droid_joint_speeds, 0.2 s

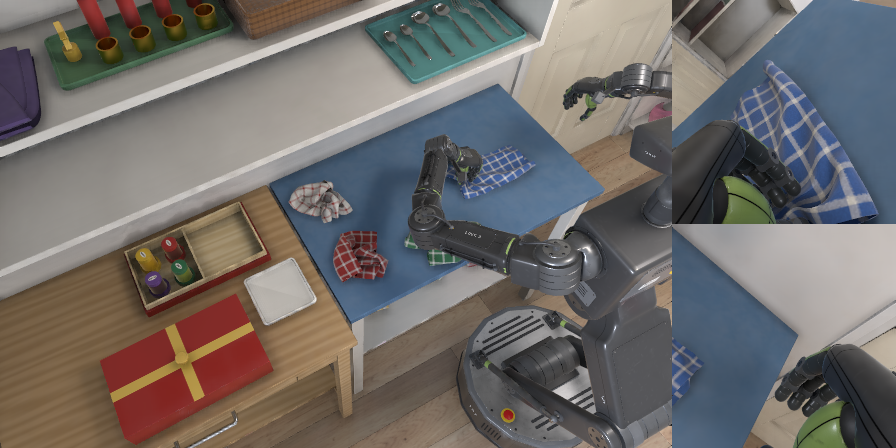R joints 87 66 -75 122 -114 77 -128, 467 -244 1004, 1 1 -100, 100 10 1, 40, tips 15 19 124, 21 74 125, 4 75 126, -12 75 122, -28 77 109. L joints 67 30 -78 73 107 -61 -63, 514 63 818, -1 -7 -100, 6 100 -7, 16, tips 15 -23 126, 21 -55 126, 4 -53 126, -13 -52 122, -28 -58 109. Torso joints 388. Base. Camera -269 856 2206, 50 -21 -84, -45 -89 -4

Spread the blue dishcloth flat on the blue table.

[0.00, 0.00, 0.00, 0.00, 0.00, 0.00, 0.00, 0.58, 0.000, 0.000, 0.000, 0.000, 0.000, 0.000, 0.000, 0.000, 0.000, 0.000, 0.000, 0.000, 0.000, 0.000, 0.000, -0.04, -0.01, 0.05, -0.03, 0.06, 0.00, -0.08, 1.00, 0.000, -0.020, -0.001, 0.000, 0.021, -0.004, 0.000, 0.016, -0.001, 0.000, 0.014, 0.000, -0.001, 0.019, 0.000, 0.000, 0.000, 0.000, 0.00]
